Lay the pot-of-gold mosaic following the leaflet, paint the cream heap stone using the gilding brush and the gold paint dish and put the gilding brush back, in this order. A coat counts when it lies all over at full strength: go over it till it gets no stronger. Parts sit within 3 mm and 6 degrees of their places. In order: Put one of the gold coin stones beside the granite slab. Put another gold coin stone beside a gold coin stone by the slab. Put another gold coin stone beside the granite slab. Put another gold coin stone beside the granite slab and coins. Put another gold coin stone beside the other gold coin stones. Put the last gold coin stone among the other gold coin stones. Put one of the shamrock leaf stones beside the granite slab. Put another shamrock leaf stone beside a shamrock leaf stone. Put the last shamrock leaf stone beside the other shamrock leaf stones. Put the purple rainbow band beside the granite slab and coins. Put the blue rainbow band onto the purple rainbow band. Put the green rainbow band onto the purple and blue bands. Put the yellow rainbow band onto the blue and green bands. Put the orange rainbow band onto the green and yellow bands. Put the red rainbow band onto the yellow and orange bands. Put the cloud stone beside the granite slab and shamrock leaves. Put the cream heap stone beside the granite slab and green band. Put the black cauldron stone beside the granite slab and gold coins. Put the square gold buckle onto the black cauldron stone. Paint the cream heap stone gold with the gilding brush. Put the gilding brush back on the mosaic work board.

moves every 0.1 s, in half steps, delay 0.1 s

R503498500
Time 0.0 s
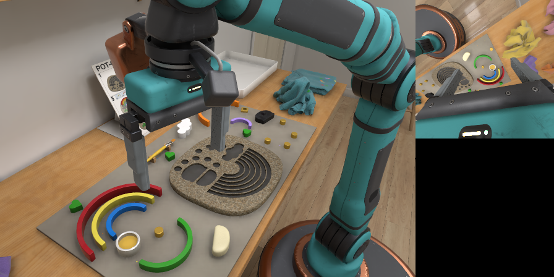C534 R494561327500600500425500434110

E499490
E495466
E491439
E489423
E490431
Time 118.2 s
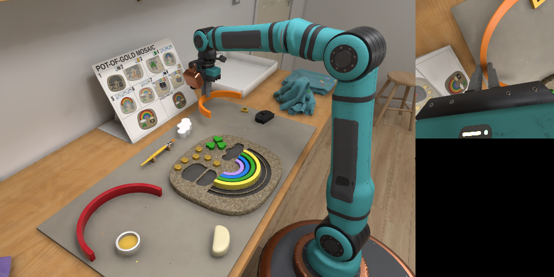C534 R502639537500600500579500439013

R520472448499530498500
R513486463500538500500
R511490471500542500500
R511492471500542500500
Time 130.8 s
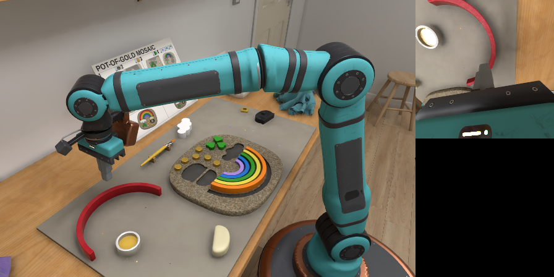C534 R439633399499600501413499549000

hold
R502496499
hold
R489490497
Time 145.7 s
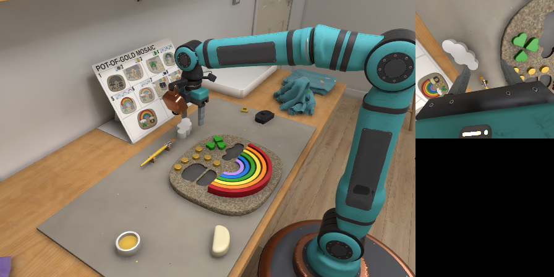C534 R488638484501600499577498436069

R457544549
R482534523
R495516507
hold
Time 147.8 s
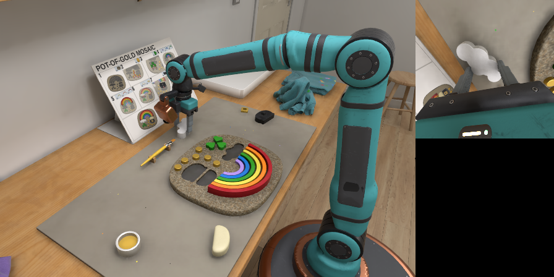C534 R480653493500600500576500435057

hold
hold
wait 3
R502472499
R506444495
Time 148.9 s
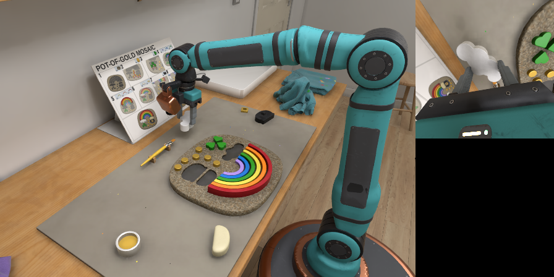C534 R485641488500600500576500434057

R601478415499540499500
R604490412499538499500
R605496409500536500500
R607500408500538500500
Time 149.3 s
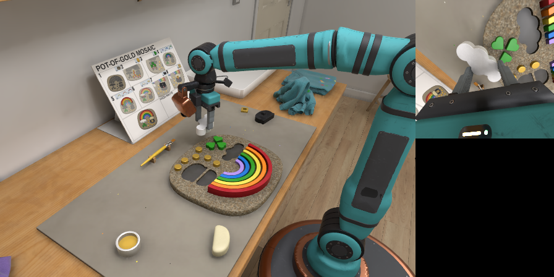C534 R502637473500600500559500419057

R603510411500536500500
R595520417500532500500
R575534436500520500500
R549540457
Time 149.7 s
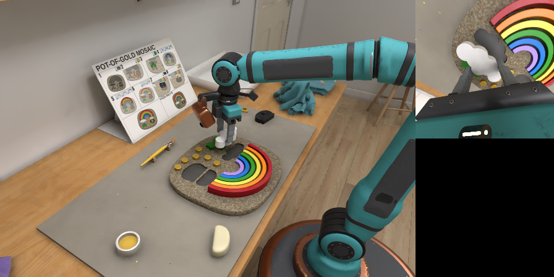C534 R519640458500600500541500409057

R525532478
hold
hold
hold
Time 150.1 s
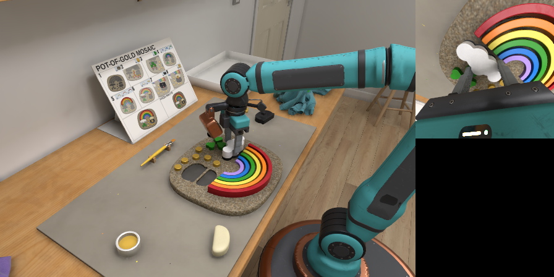C534 R524645454500600500539500408057

R503502499
R502508501
R500516500
R500518500
R501512498
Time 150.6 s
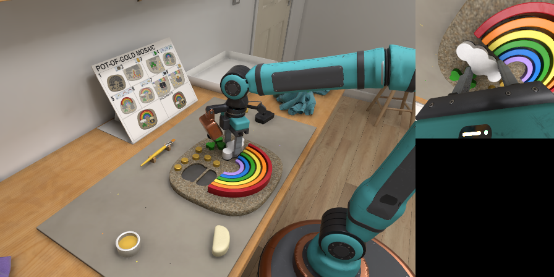C534 R524647454500600500539500408057

hold
R501500498
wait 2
R501502498500500500510
R501502498500500500506
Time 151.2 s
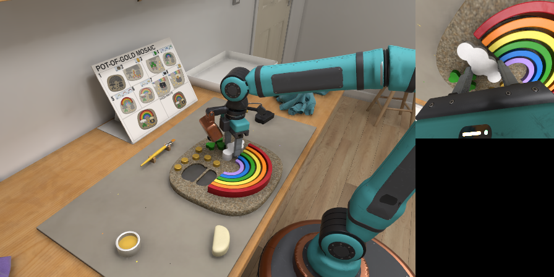C534 R524648454500600500539500408057

hold
hold
hold
hold
R501476498
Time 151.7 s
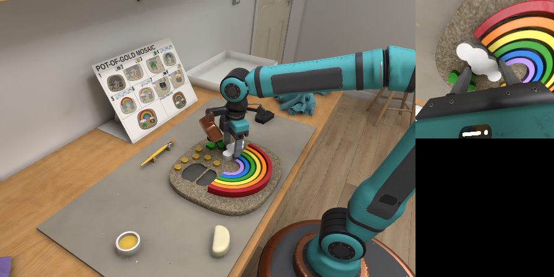C534 R524649454500600500539500408063

R499456491500502500500
R494448452500506500500
R489458408500512500500
R483474372500520500500
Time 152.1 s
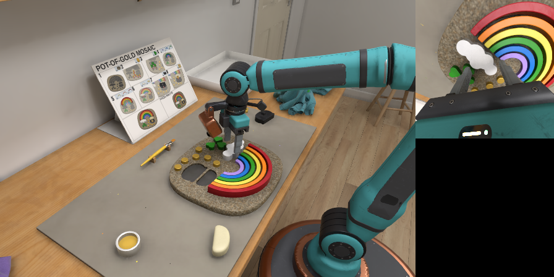C534 R523643450500600500537500407063

R482484360500526500529
R481492357497528501500
R481496358497526501500
R481498361498524501500
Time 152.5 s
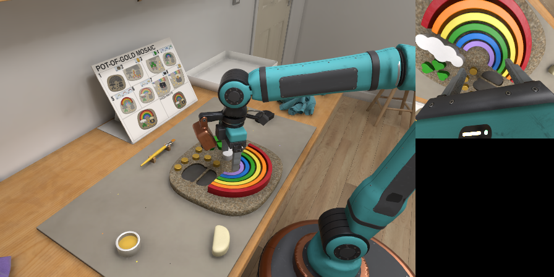C534 R520640427500600501524501403092

R481498363498522500500
R481500364498522500500
R482498364498522500500
R482500363498524502500
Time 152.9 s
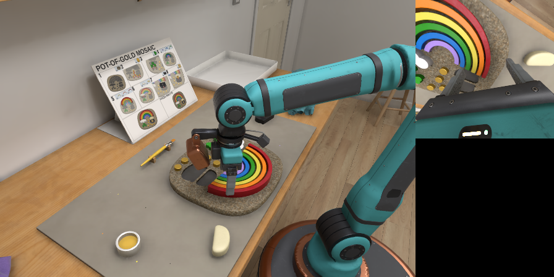C534 R516640404500600501510501401092

R482500364498526500500
R483504365498528500500
R484510370498526500500
R487520392498518500500
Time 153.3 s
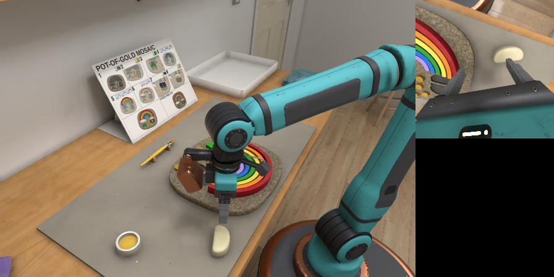C534 R513640381501600501495501400092

R490524420
R496518456
hold
hold
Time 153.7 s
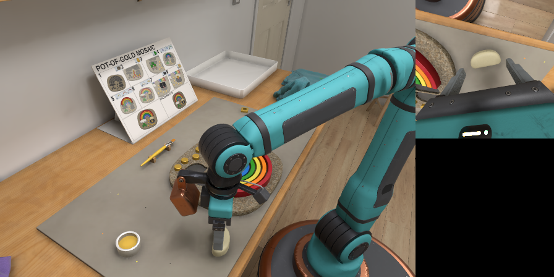C534 R511644368501600501489501401092

hold
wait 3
R504498502
hold
hold
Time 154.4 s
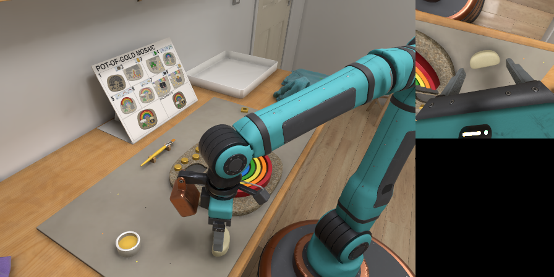C534 R511644368501600500489500401092

R502498500
hold
hold
R502512500
R502526500
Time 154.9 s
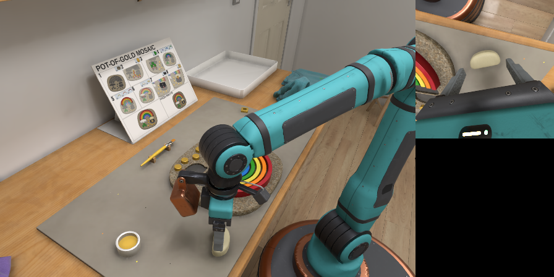C534 R511644368501600500489500401092

R500538500500502500500
R500540500
R502538502
R504534500
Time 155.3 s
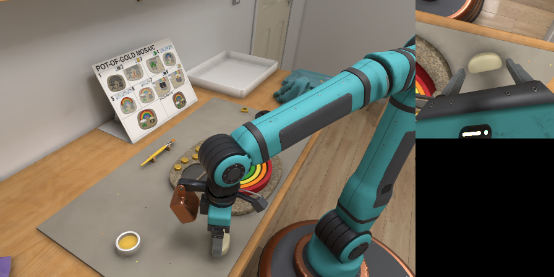C534 R511651368501600500488500401092

R504520500
R502510500
hold
hold
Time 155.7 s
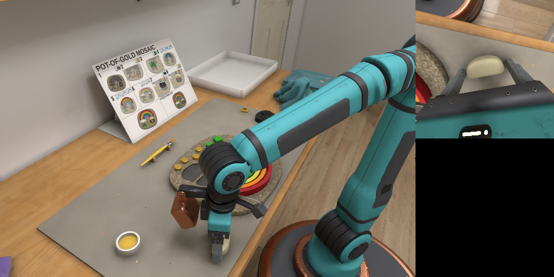C534 R511655368501600500488500401092

hold
R504496500500500502460
R504498500500500502460
R504498500500500500460
R502498500500500500490
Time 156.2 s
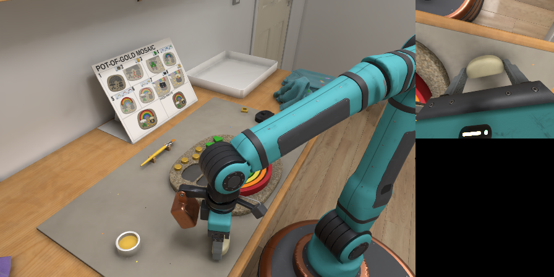C534 R511655368500600500488500401079

R502498500500500500490
R502498500500500500490
hold
hold
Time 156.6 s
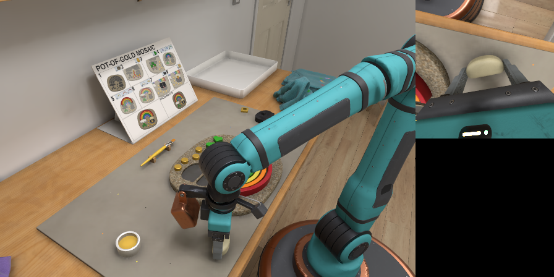C534 R511655368500600500488500401079

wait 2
R502472500
R500444504
R489416529500504502500
R477412561500508502500
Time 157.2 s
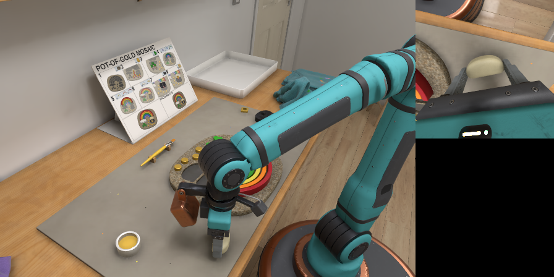C534 R511651368501600500488500401079

R463432595500518500500
R455458615500524500500
R456482629500530500500
R462492634502530500500
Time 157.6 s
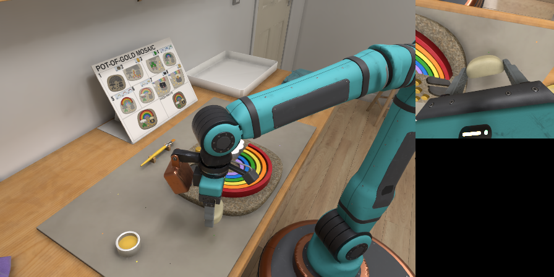C534 R506639381500600499480499402079

R477496638502534500500
R490500639502536501500
R509508633503540501500
R521518621503538501500
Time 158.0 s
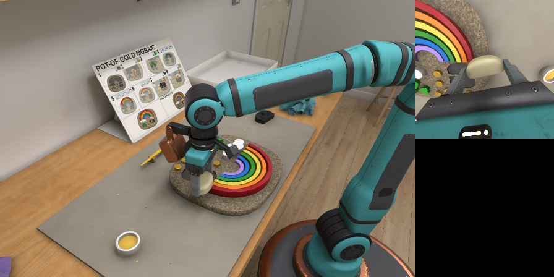C534 R500639404500600498461499408079

R524536589502528499500
R517546557
R509538525
R504520509
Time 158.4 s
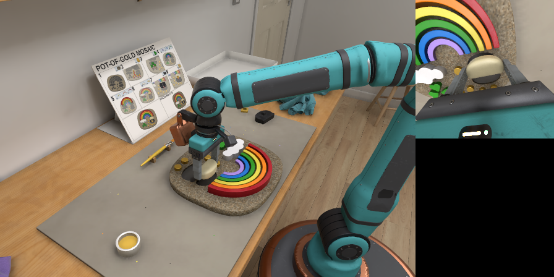C534 R503644422500600499445499416079

hold
hold
hold
R502500499
R500504500500502500500
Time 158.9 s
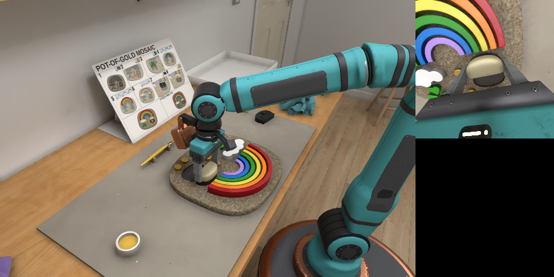C534 R503647423500600499445500416079

R500510500
R501512502
R503514501
R503512501
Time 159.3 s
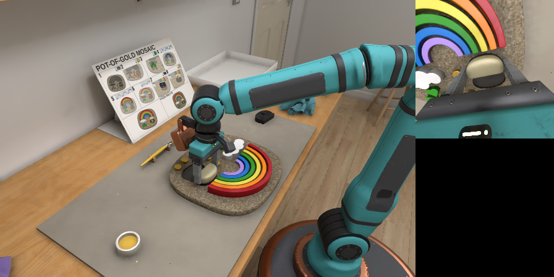C534 R503649423500600499445500417079

R502508499
hold
hold
hold
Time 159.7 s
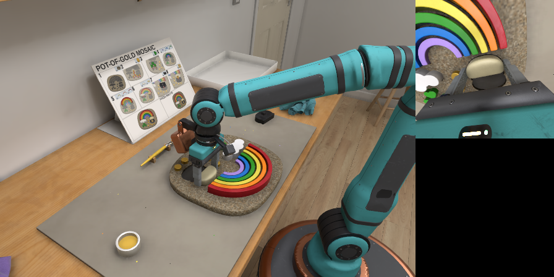C534 R503651423500600499445500417079

R503498501501500502510
R503498501501500502507
hold
hold
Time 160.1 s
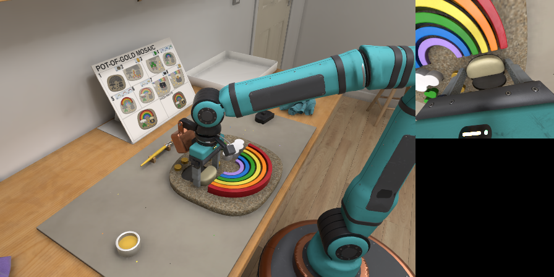C534 R503651423500600500445500417086

R502498499
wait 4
R502474499
R506450506
R522434533
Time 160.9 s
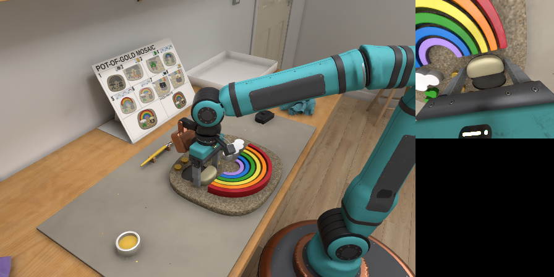C534 R503649423500600500445500417086

R542440566
R559458595500502500500
R567474607500506500500
R570490612502508499500
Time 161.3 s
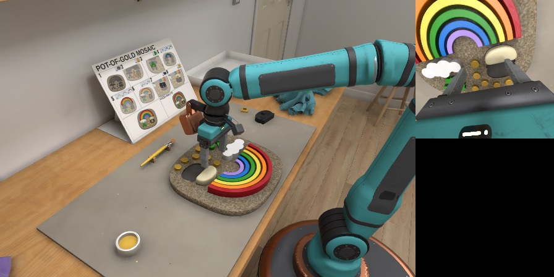C534 R509640434499600499444499417086

R571496614502508499514
R571500614502506499500
R569498616502506499500
R570498615502506499500
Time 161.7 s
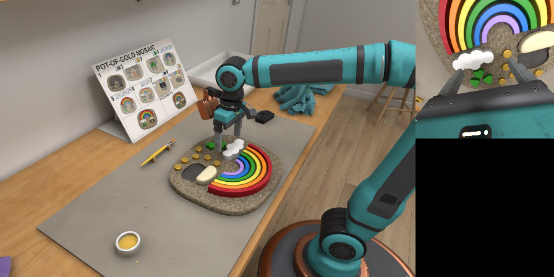C534 R521639454500600499441499420100

R569498616
R570500615502504499500
R571500614503506500500
R570500615
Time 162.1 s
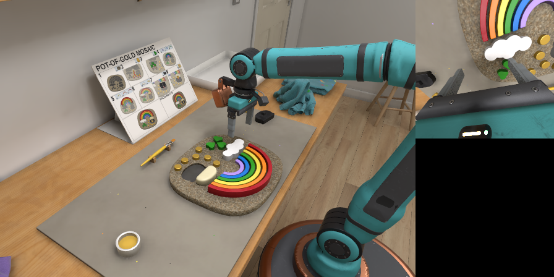C534 R533639473500600498438498421100

R568498614503506498500
R568498615503506497500
R569498615503506497500
R571500615502506499500
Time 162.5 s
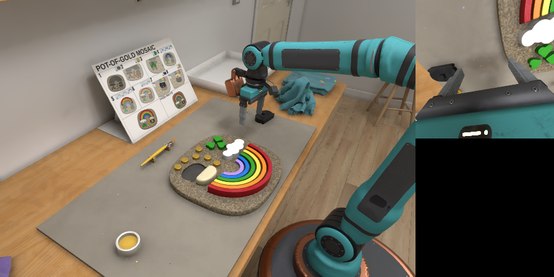C534 R544639493500600499435499424100

R570504614502506499500
R568514614502506499500
R565524606
R551536583501504499500
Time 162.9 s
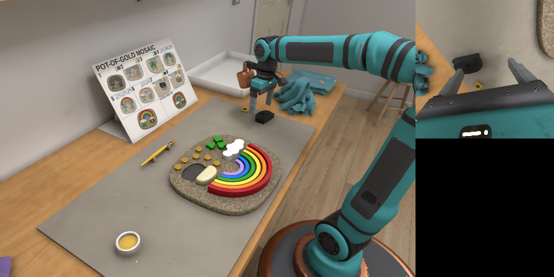C534 R556640513499600499433499426100

R535540555
R517530528
R508516509
R503504500
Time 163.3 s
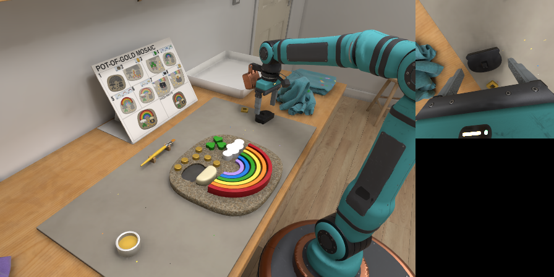C534 R562647522500600499431499427100

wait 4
R500498497
hold
hold
R500514497
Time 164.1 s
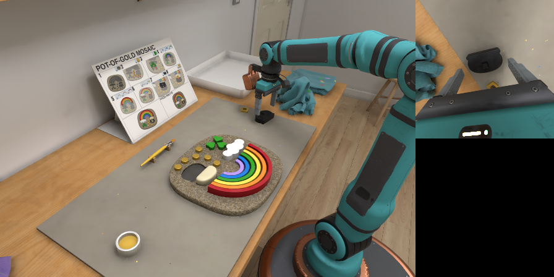C534 R562647522500600499431499427100

R500532497500498500500
R500546497
R500542497
R500528497
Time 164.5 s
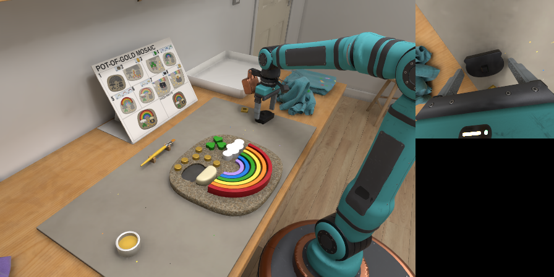C534 R562652522500600499432499427100

hold
hold
hold
R500498500501500501460
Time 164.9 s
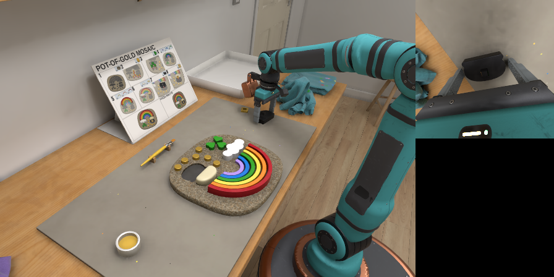C534 R562655522500600499432499427100

R500498500501500501460
R501498499500500500460
R501498499500500500490
R501498499500500500490
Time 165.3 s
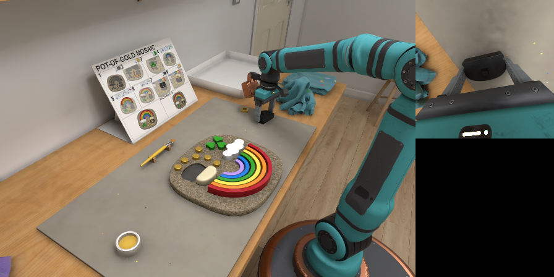C534 R562655522500600499432499427087

R501498499500500500490
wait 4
R501472499
R497446494
R475420476
R451416453
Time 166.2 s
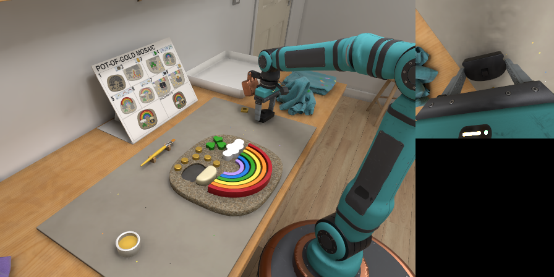C534 R562652522500600499432499427087

R425432431500498500500
R411456416500494500500
R403478407500492500500
R401490403
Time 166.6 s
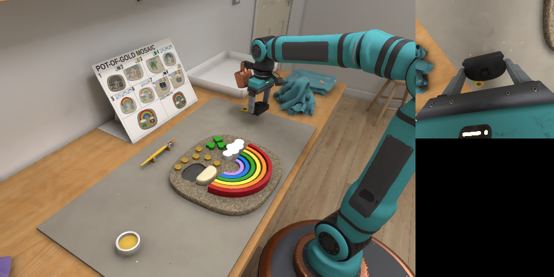C534 R551640512500600500433500426087

R403496402498494501500
R404498401498494501500
R407498398500494503500
R410498395500494503500
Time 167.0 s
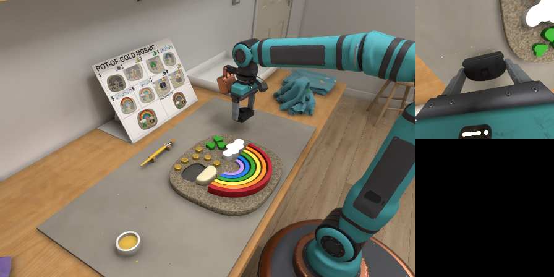C534 R534639496501600500436501423087

R415498394498494501500
R418498392498494501500
R421498387498494501500
R425498384498494501500
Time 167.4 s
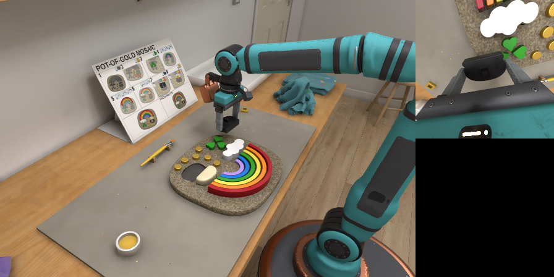C534 R519639478501600501439501421087

R431498379
R436498378498496501500
R440500375498494501500
R442502376498492501500
